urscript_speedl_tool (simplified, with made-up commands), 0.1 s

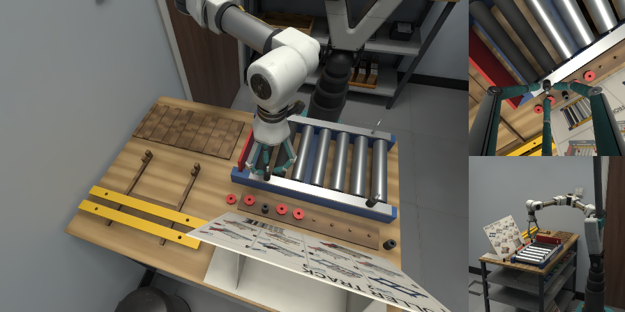R 50 568 351, 0 100 -1, 10 -1 -99, 29, tips 0 -21 200, 18 10 199, -18 11 199. Base. Camera 683, -6 82 57, 100 7 0

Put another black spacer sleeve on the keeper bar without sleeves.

speedl(in_tool([0.001, -0.002, -0.124, 0.00, 0.00, 0.00]), a=5)
rq_move(212)
set_thumb([0.000, 0.000, 0.000])
set_index([0.000, 0.000, 0.000])
set_middle([0.000, 0.000, 0.000])
set_base([0.000, 0.000, 0.00])
